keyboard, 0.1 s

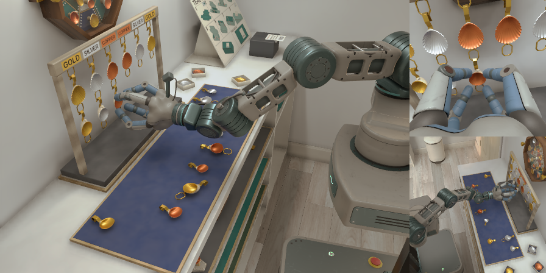R -233 489 880, -93 -1 38, 21 80 55, 39, tips 0 -29 158, 29 0 157, 0 28 157, -29 0 158. Base. Camera 631, -1 57 82, 100 2 0

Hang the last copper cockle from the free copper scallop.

> d12 f1 s4 k1 l3 z9
